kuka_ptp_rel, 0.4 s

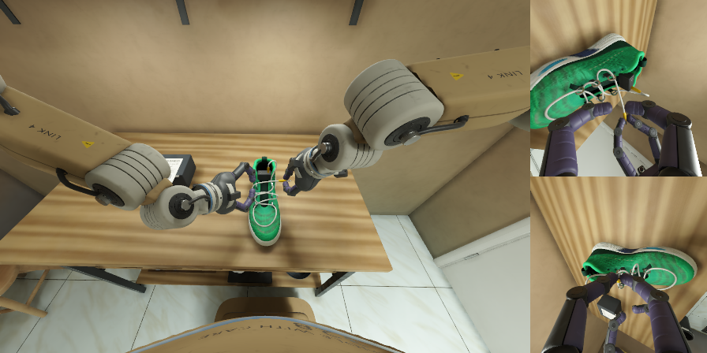R joints 110 16 -97 120 -71 -17 16, 417 -59 157, 46 27 -85, -89 11 -44, 2, tips 0 -9 146, 0 10 147. L joints 108 20 -121 133 -28 -55 -18, 409 29 146, 65 -53 -55, 63 -3 78, 16, tips 0 16 130, 0 -16 130. Torso joints 454. Base. Head 0 48. Camera 104 0 521, 67 0 -75, 0 -100 0

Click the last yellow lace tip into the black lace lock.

R: PTP_REL {A1 -1.75, A2 9.51, A3 3.61, A4 -4.92, A5 4.29, A6 13.68, A7 -10.49}
R: GRIP(0.0)
L: PTP_REL {A1 -0.85, A2 -5.27, A3 1.79, A4 -3.38, A5 0.70, A6 -1.96, A7 -2.19}
SET_torso({t1 -0.9})
